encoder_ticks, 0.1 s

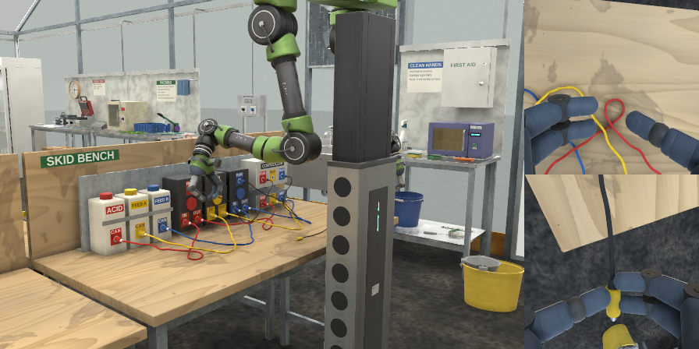R joints 83 9 80 -27 -96 -73, 108 -662 113, 20 -7 -98, 96 -19 21, 3, tips 0 -9 126, 12 11 130, -12 12 130. L joints 10 -21 123 -43 -103 -115, 262 332 204, -26 0 -97, 0 100 0, 24, tips 0 21 130, 12 -20 130, -12 -20 130. Torso joints 830. Base. Camera -920 1420 546, 65 -74 -16, -75 -66 0
2996,2155,2960,1737,951,1219,3,0,-9,126,12,11,130,-12,12,130,2161,1805,3445,1557,875,739,24,0,21,130,12,-20,130,-12,-20,130,830,0,0,2048

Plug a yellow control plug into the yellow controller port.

2998,2177,2938,1734,957,1210,0,0,3,119,12,-1,123,-12,-1,123,2161,1805,3445,1557,875,739,24,0,21,129,12,-20,130,-12,-21,131,830,0,0,2048
